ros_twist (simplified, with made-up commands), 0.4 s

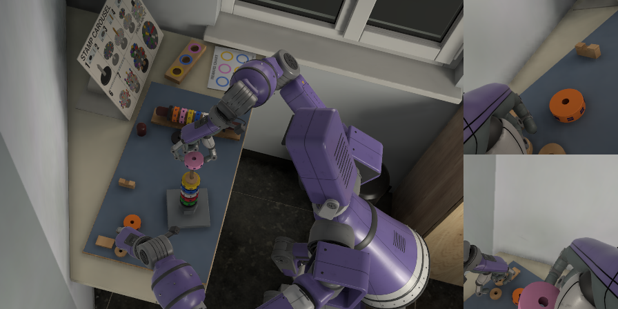R 509 -3 294, -9 33 -94, 97 25 0, 31, tips 15 15 110, 16 78 110, 6 45 62, -10 43 56. L 625 165 32, -4 -13 -99, -94 35 0, 27, tips 16 -18 106, 16 -76 107, 6 -43 75, -10 -40 66. Base. Camera 390 740 1539, 2 -54 -84, -97 -21 12

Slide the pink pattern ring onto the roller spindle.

right_twist: {linear: {x: 0.003, y: 0.003, z: -0.004}, angular: {x: 0.00, y: 0.00, z: 0.00}}
right_gripper: {position: 0.016}
right_thumb: {thumb_x: 0.000, thumb_y: 0.000, thumb_z: 0.000}
right_index: {index_x: 0.000, index_y: 0.000, index_z: 0.000}
right_middle: {middle_x: 0.000, middle_y: 0.000, middle_z: 0.000}
right_ring: {ring_x: 0.000, ring_y: 0.000, ring_z: 0.000}
left_twist: {linear: {x: 0.000, y: 0.000, z: 0.000}, angular: {x: 0.00, y: 0.00, z: 0.00}}
left_gripper: {position: 0.027}
left_thumb: {thumb_x: 0.000, thumb_y: 0.000, thumb_z: 0.000}
left_index: {index_x: 0.000, index_y: 0.000, index_z: 0.000}
left_middle: {middle_x: 0.000, middle_y: 0.000, middle_z: 0.000}
left_ring: {ring_x: 0.000, ring_y: 0.000, ring_z: 0.000}
cmd_vel: {linear: {x: 0.000, y: 0.000}, angular: {z: 0.000}}
